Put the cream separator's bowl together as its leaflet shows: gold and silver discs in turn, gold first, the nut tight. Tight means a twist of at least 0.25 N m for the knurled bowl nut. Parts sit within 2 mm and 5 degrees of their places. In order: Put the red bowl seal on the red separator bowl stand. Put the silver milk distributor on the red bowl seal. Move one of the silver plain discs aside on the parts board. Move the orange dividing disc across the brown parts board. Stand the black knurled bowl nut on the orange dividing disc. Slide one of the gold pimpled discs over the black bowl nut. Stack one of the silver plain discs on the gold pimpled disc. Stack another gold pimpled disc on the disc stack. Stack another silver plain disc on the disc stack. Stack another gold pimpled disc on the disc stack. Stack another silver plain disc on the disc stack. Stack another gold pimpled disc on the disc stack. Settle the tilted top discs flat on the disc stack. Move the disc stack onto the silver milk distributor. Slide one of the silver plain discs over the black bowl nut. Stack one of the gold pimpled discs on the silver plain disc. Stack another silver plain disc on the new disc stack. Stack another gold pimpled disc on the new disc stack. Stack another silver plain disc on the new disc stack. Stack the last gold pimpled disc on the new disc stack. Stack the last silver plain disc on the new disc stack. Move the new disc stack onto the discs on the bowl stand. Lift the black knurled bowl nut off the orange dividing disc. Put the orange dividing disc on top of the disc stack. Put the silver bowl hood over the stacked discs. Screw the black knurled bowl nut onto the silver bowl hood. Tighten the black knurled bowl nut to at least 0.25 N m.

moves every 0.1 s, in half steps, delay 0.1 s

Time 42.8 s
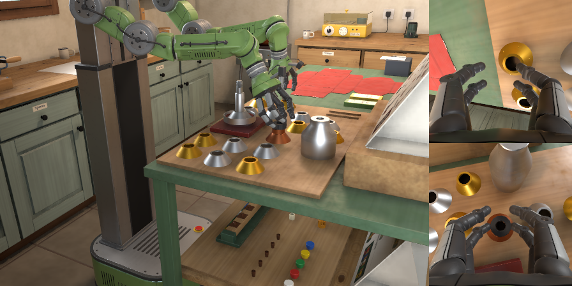C522 R545601542544582464437500423031t518476647i518523647m482527647r482474647e440541569 L560604633519595524440530426053t518534647i518466646m482466646r482534647e479550651

Rm500487496r500512496
Rm500486496r500513496
hold
Rm500485496r500514496
hold
Rm500484496r500515496
Rt500497500i500504500m500487496r500512496 Lt500497500i500503500m500503500r500497500
Rt500491500i500509500m500493497r500505497 L499500503t500495500i500505500m500505500r500495500
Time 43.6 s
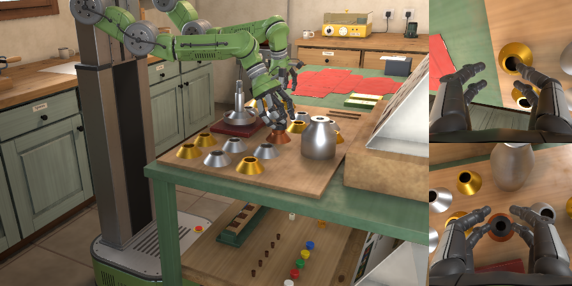C522 R545601542544582464437500422031t518476647i518523647m482527647r482474647e441542569 L560604633519595524440530426053t518534647i518466646m482466646r482534647e479550651

R498500501t500489500i500511500m500497497r500501497 L501500506t500495500r500495500
R498500501m500499498r500500498 L500500504t500494500i500505500m500505500r500495500
R498500501m500500499r500499499 L499500503502500499500t500494500i500505500m500505500r500495500
Rm500502499r500498500 L498502501t500494500i500505500m500505500r500495500
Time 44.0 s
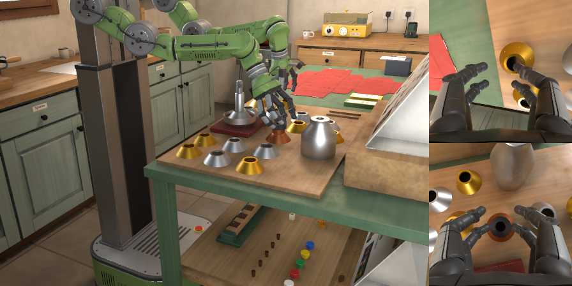C522 R545602542544582464437500422051t518466647i518533647m482527645r482472645e441542569 L561604634519595524440530426043t518529647i518470647m482471647r482529647e479550652

Rm500503500r500497501 Lt500494500i500505500m500505500r500495500
R497496499m500504500r500496501 L497500499t500494500i500505500m500505500r500495500
R497492499m500505501r500495501 L497504499t500494500i500505500m500505500r500495500
R492472498504504500500m500505502r500496501 L497516499t500494500i500505500m500505500r500495500
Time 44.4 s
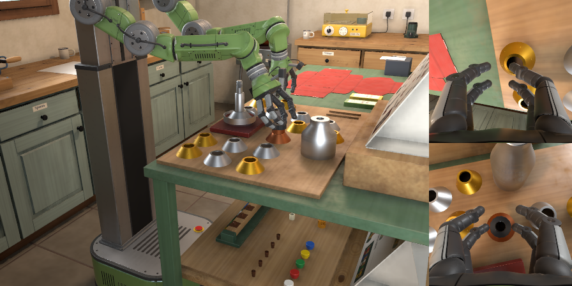C522 R545602542544582464437500422054t518465647i518535647m482530645r482469646e440542569 L561605634519595524440531426029t518521647i518476646m482477646r482523647e479550652

R483456496512514497500 L498530501t500494500i500505500m500505500r500495500
R459464488532540492500 L498532501t500494500i500505500m500505500r500495500
R433484480552564489500 L497524499t500495500i500505500m500505500r500495500
R420498477560578491500 L497512499t500494500i500505500m500505500r500495500
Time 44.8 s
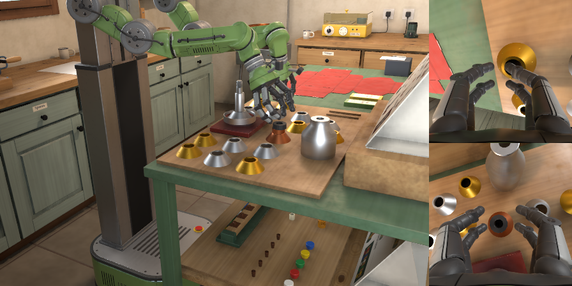C522 R541595541543584467428510431054t518465647i518535647m482535647r482466646e438540569 L561610634519595524440531426016t518514647i518482646m482482647r482518647e479551651

R417504476562584494500 Lt500495500i500505500m500505500r500495500
R415508477561588500500 Lt500495500i500505500m500505500r500495500
R416508475559590504500e474494495 Lt500495500i500505500m500505500r500495500
R416510475555592508500e479492497 Lt500499500i500501500m500505500r500495500
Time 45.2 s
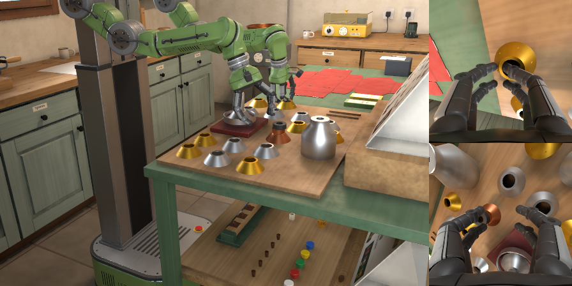C522 R524596537534593484406533491054t518465647i518535647m482535647r482466646e429541568 L561612634519595524440531426004t518507647i518487647m482488647r482512647e479552652

R417510476552594512500e483492496 L497496499m500505500r500495500e500504500
R415510477550594516500 L497478495500502500500i500500499m500505500r500495500
R415510477546594521500 L497456483500504500500t500493497i500508497m500505497r500495497
R416510475545594526500 L491452444499512498500t500489495i500514495m500510494r500489494
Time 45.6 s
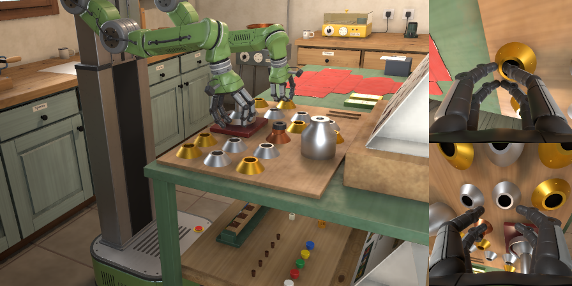C522 R507598533523597502422517560054t518465647i518535647m482535647r482466646e425539568 L561610634520595524440531426004t518507647i518487647m482493647r482507647e479552652

R416512475542594530500 L483464405499522498500t500486493i500518492m500515491r500485491
R417510476538592535500 L479476376499530498500t500488494
R421512479535586537500 L480482369501532497500m500514493
R439520481526568531500 L477484368501532497500i500516493
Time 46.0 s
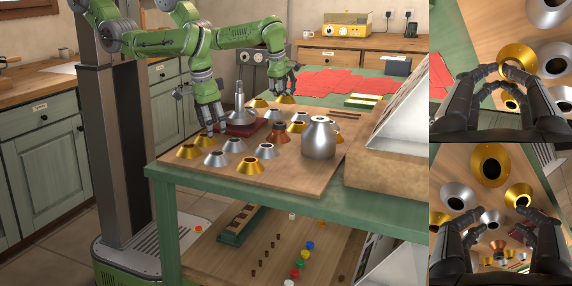C522 R490600529512597520476483596054t518465647i518535647m482535647r482466646e424539566 L558603617524595521431532435000t518505646i518490646m482494645r482505645e480549648

R459526488516546523500 L477484368501532497500
R479518497506522513500 L478484370501532497500
R491506501 L478486370500532496500
L478486370500532496500
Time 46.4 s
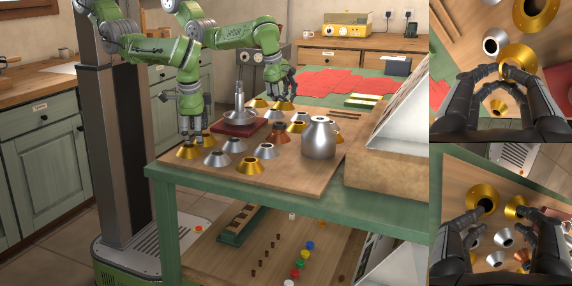C522 R481604526506595530514469594054t518465647i518535647m482535647r482466646e425539564 L554600589530594517419535453000t518505646i518490646m482494645r482505645e484547637

L478484370501530494500
L479484372501530494500
L482488380501530494500
L484504411502522496500
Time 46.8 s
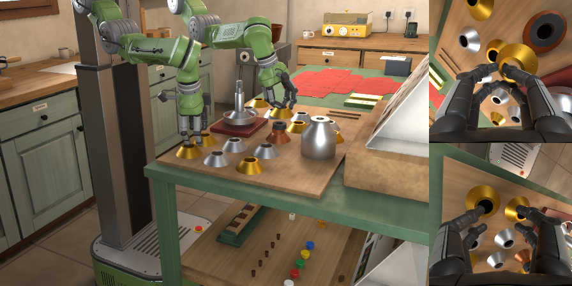C522 R481604526505595530515470594054t518465647i518535647m482535647r482466646e425539564 L549597563537592512412539472000t518505646i518490646m482494645r482505645e487542622

L491518447501514497500
R499498503 L495518480
hold
L499500503
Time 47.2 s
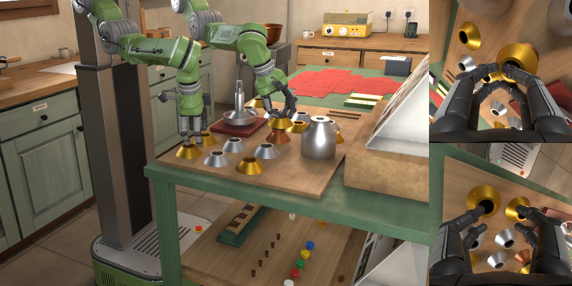C522 R481604526505595530515470594054t518465647i518535647m482535647r482466646e425539564 L547599549540591509410541483000t518505646i518490646m482494645r482505645e488539613

hold
hold
hold
hold
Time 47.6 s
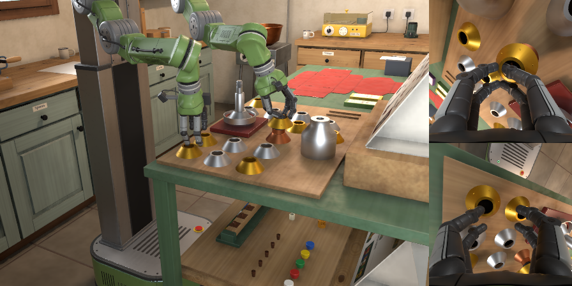C522 R481604526505595530515470594054t518465647i518535647m482535647r482466646e425539564 L547599549540591508410541482000t518505646i518490646m482494645r482505645e488539613

hold
L500498504
hold
hold
